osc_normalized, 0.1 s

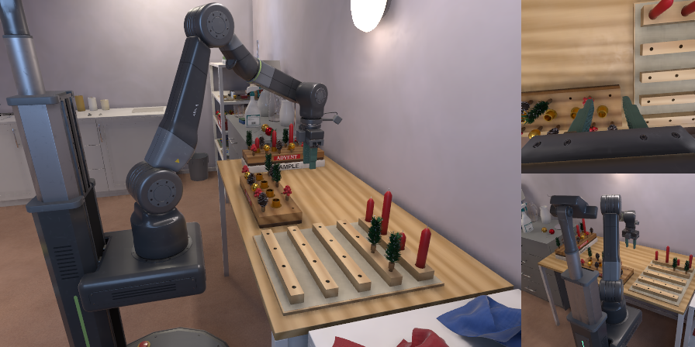R 547 142 208, 0 1 -100, 1 -100 -1, 46. Base. Camera 163 -826 550, 20 92 -35, 97 -22 -1

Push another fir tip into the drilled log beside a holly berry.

[0.038, -0.141, -0.002, 0.000, 0.000, 0.000, 0.16, 0.000, 0.000, 0.000]
